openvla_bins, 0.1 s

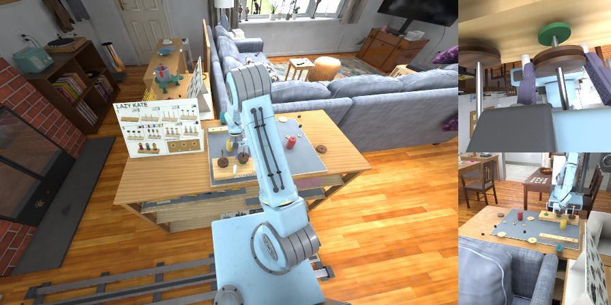R 43 20 772, 8 94 34, 99 -12 9, 57. Base. Head -10 52. Camera 716, 0 -62 -79

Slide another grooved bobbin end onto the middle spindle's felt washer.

128 131 132 128 128 128 169 128 128 128 128 128
